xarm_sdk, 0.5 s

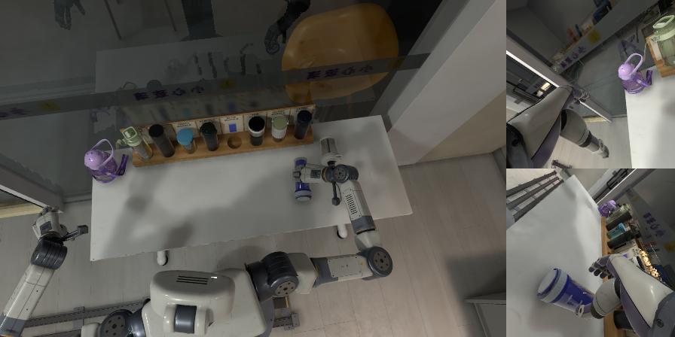R 395 -495 862, 25 -1 -97, 43 90 10, 73, tips 15 3 124, 21 91 125, 4 90 126, -13 91 122, -27 91 108. L 479 400 1051, 20 10 -97, -95 -24 -22, 96, tips 15 12 123, 21 -106 124, 4 -106 125, -13 -107 122, -28 -104 102. Base. Camera 42 -138 2177, 34 -12 -93, -34 -94 0
right.set_servo_cartesian([394.6, -494.8, 862.3, 174.1, 13.1, 153.3])
right.set_gripper_position(644)
right.move_thumb(15.1, 2.8, 124.3)
right.move_index(21.1, 90.7, 125.5)
right.move_middle(4.0, 90.3, 125.7)
right.move_ring(-12.6, 91.2, 121.6)
right.move_little(-27.4, 91.3, 108.5)
left.set_servo_cartesian([479.5, 400.0, 1050.6, -167.3, 2.9, -75.1])
left.set_gripper_position(850)
left.move_thumb(15.1, 12.0, 123.1)
left.move_index(21.1, -105.7, 124.2)
left.move_middle(4.0, -106.2, 125.3)
left.move_ring(-12.5, -106.9, 121.6)
left.move_little(-28.1, -104.4, 102.2)
base.move(0.0, 0.0, 0.0)

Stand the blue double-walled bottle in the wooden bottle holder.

right.set_servo_cartesian([388.0, -495.4, 853.4, 180.0, 13.0, 159.8])
right.set_gripper_position(646)
right.move_thumb(15.3, 2.6, 124.3)
right.move_index(21.1, 90.8, 125.5)
right.move_middle(4.0, 90.2, 125.7)
right.move_ring(-12.5, 91.8, 121.5)
right.move_little(-27.4, 91.9, 108.6)
left.set_servo_cartesian([479.4, 399.8, 1050.4, -167.3, 2.9, -75.1])
